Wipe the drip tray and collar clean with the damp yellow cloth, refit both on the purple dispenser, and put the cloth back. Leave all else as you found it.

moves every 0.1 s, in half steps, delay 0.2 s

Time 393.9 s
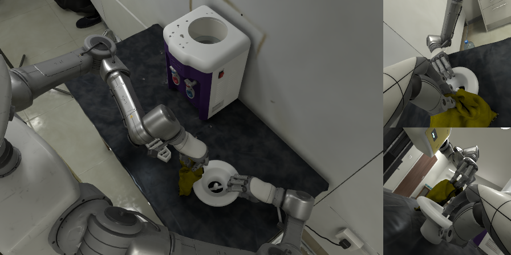C559 R538753336436572528434431528016t516534634i526567636m507566636r489571632e546688263 L505725342499600501407499537003t516462635i525446636m505441636r488448631e429673420

Rt506534485 L521516444497520499500t505462482
Rt506534486 L513520462497514499500t505462482
Rt506534486 L509520479t505462482
Rt506534485 L506522487t505462482
Rt506534485 L501526491t505462482
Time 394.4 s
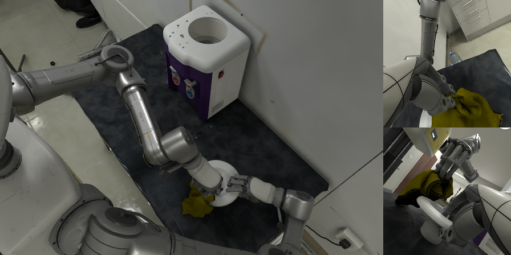C559 R538753336436572528434431528016t516534634i526567636m507566636r489571632e546688262 L512730325499600500416499554002t516462635i525446636m505441636r488448631e439674409

Rt506534485 L500526494t505462482
Rt506534485 L500526496t505462482
Rt506534486r499494498 L501526497t505462482
Rt506534486 L499528498t505463482
Rt506534485 L499526498t505463482
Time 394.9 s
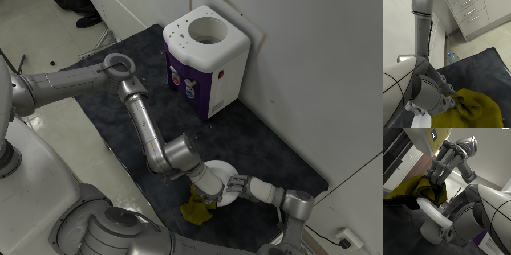C559 R538753336437572528434431528016t516534634i526567636m507566636r489571632e546688262 L514737323499600500415500553002t516462635i526446636m505441636r488448631e438679407

L499524498t505462482
L499518496t505462482
Lt505463482
Lt505463482
Lt505463482
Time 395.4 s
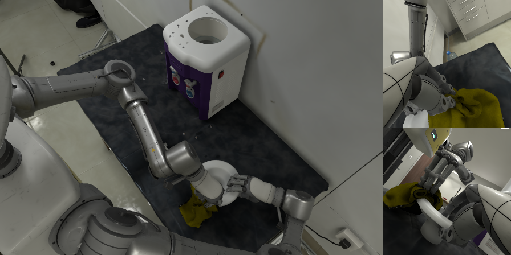C559 R538753336436572528434431528016t516534634i526567636m507566636r488570632e546688262 L514744322500600500415500553002t516462635i526446636m505441636r488448631e438683405

L496498501500502500500t505463482
Lt505463482
L498500501t505463482
L498500501502502499500t505463482
L507500497t505463482
L520500492t505463482
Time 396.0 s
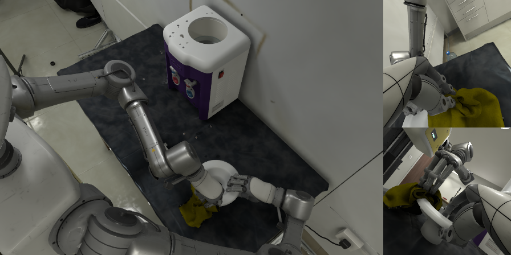C559 R538753336436572528434431528016t516534634i526567636m507566636r488570632e546688262 L514744322500600500416500554002t516462635i526446636m505441636r488448631e438683405

L532500487t505463482
L540500488t505463482
L545500495t505463482
Rt506534485r500495499 L548498500t505463482
L523498499t505463482
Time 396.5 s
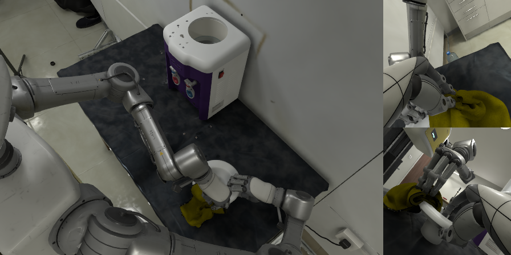C559 R538753336437572528434431528016t516534634i526567636m507566636r488570632e546688262 L524744320499600500416499554002t516462635i526446636m505441636r488449631e444681399

Rt504534486i496478492r501494498 L484500498t505463482
Rt504534486 L452500500t505463482
Rt504534486i497478491 L440500507t505463482
Rt504534486r500495499 L467500503t505463482
Rt504534486 L512502493t505463482
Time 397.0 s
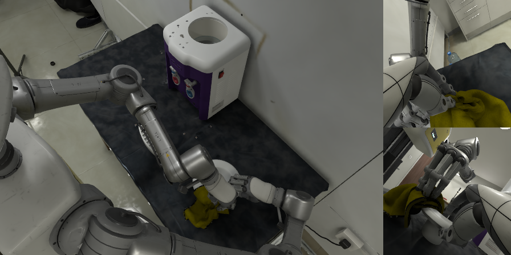C559 R538753336436572528434431528015t516534634i523566636m507566636r489570631e546688262 L521744320500600500416500554002t516462635i526446636m505441636r488449631e441683401

Rt504534486 L544502491t505463482
Rt504534485 L553500498t505463482
Rt504534485 L526498500t505463482
Rt504534486 L483498500t505463482
Rt504534486m499487495 L453500502t505463482
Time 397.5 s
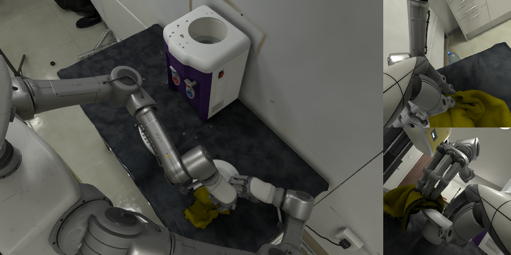C559 R539753336436572528434430528015t516534634i523566636m507565636r489570632e546688262 L528745320499600500416499555002t516462635i526446636m505441636r488449631e445681396

Rt504534486 L445500507t505463482
Rt504534485 L447500513t505463482
Rt504534485 L453502517t505463482
Rt504534485r500495498 L467502513t505463482
Rt504534485 Lt505463482
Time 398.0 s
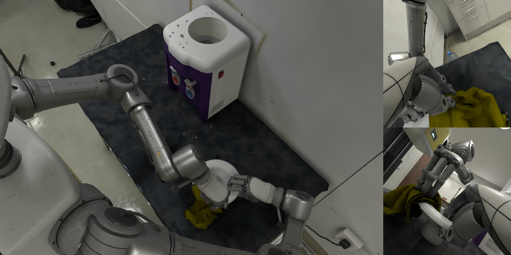C559 R538753336436572528434431528015t516534634i523566636m506565636r489570632e546688262 L516745322500600500416500554002t516462635i526446636m505441636r488449631e437685404

Rt504534485 L494500502t505463482
Rt504534485 Lt505463482
Rt504534485 L498500501500500500500t505463482
Rt504534485r500496499 Lt505463482
Rt504534485 Lt505463482
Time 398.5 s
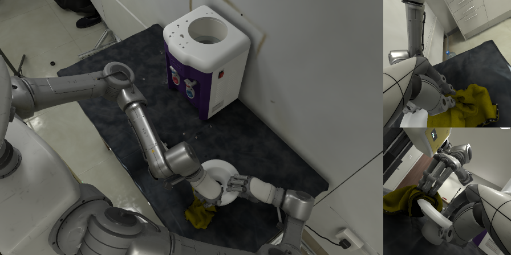C559 R538753336436572528434431528015t516534634i523566636m506565636r489570631e546688262 L514745323500600500416500554002t516462635i526446636m505441636r488449631e436685405

Rt504534485 L497498499t505463482
Rt504534485 L497482499t505463482
Rt504534485 L498456501t505463482
Rt504534485 L493428509500498500500t505463482
Rt504534486 L484408526500496500500t505463482
Rt504534486 L470420555500486500500t505463482
Rt504534485 L458450588500472500500t505463482
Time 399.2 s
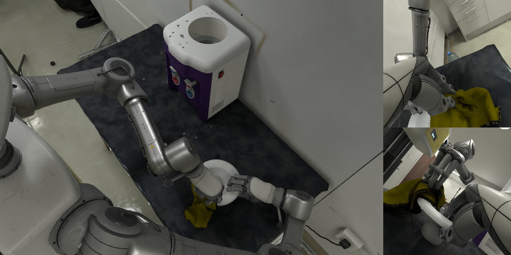C559 R539753336436572528434430528015t516534634i523566636m506565636r489570631e546688262 L513734325500600500415500553002t516462635i526446636m505441636r488448631e437677410

Rt504534485 L449474609500466500500t505463482e426494568
Rt504534485 L447486616499464503500t505463482e417496568
Rt504534485 L448490611499466503500t505463482e416496559
Rt504534485 L450490602501468502500t505463482
Rt504534486 L460492583503474501500t505462482
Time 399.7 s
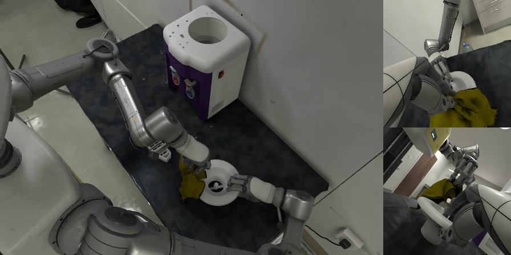C559 R538753336436572528434431528015t516534634i523566636m506565636r489570631e546688262 L501724351500600499404501528002t516462635i526446636m505440636r488448631e416675427

Rt504534486 L469494562503480501500t505462482
Rt504534486 L481496538501488502500t505462482
Rt504534485 Lt505462482m501514493
Rt504534485 L497498503500498500500t505462482
Rt504534485 Lt505462482
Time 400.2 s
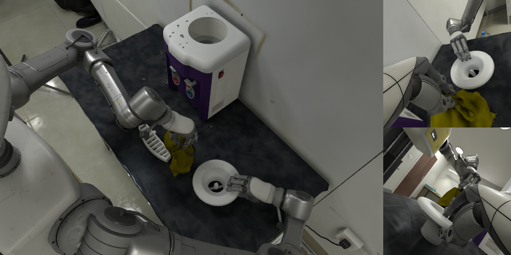C559 R538753336436572528434431528015t516534634i523566636m506565636r489570631e546688262 L493722368500600500401500510002t516462635i526446636m505440636r488448631e404675433

Rt504534486 Lt505462482
Rt504534486 Lt505462482
Rt504534485 Lt505462482
Rt504534485 Lt505462482
Rt504534485 Lt505462482
